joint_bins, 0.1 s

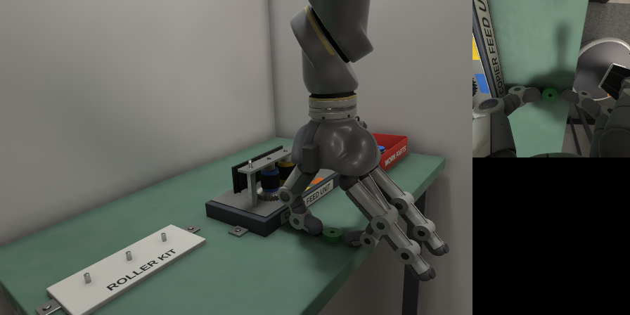R joints -38 35 -49 127 34 44 112, 479 -39 4, 0 0 -100, -98 -21 0, 37, tips 0 -31 158, 30 125 157, 0 29 160, -30 125 156. Torso joints 687. Camera 180 319 276, 79 -54 -30, -58 -81 -9

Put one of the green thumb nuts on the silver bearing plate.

128 128 128 128 128 128 128 47 128 130 128 128 128 128 128 126 128 128 128 128 128
